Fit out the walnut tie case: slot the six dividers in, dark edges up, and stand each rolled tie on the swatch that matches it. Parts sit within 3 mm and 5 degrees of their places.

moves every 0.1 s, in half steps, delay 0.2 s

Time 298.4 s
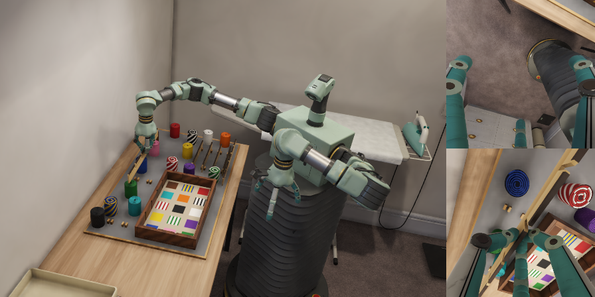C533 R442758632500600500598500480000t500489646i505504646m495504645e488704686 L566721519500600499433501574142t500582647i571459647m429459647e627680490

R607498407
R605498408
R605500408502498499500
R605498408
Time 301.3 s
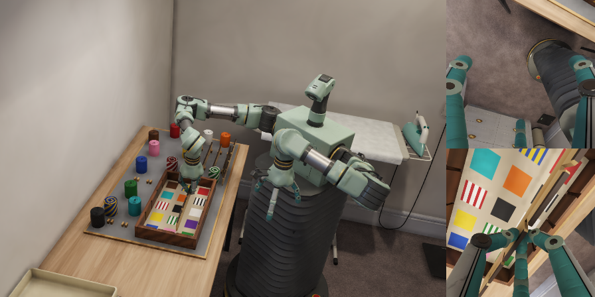C533 R493770585501600504598500481000t500490646i505504646m495504645e482711653 L566721519500600499433501574142t500582647i571459647m429459647e627680491

R501514502
R501516502
R503516501
R502514499
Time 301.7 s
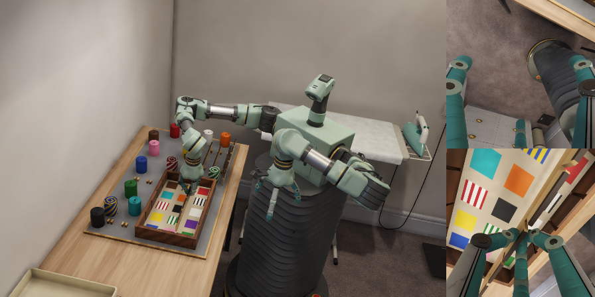C533 R493773586499600501598501481000t500490646i505504646m495504645e482712654 L566721519500600499433501574142t500582647i571459647m429459647e627680491

R503510497
R502506495
R501504497498500501500
R502506499496500500500
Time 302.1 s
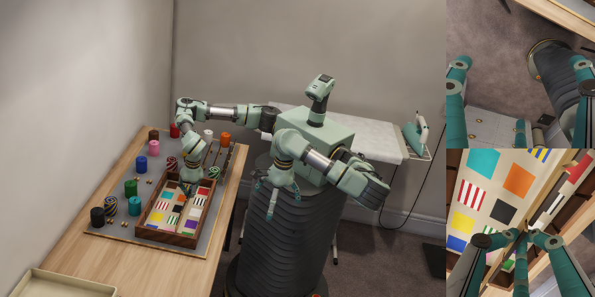C533 R493776585499600501598501481000t500490646i505504646m495504645e482714654 L566721519500600499433501574142t500582647i571459647m429459647e627680491

R501508502494500501500
R501508502492500502500
R502508504
R502506504
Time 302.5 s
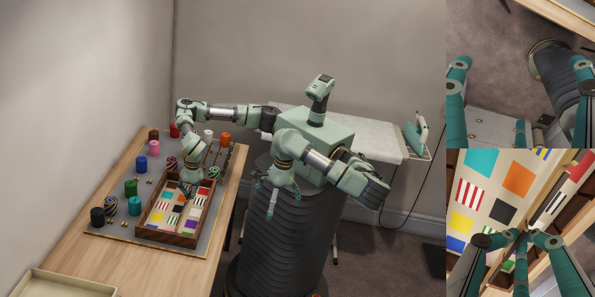C533 R493777585499600500598501481000t500490646i505504646m495504645e482715655 L566721519500600499433501574142t500582647i571459647m429459647e627680491

R503502503498500501500
hold
hold
hold
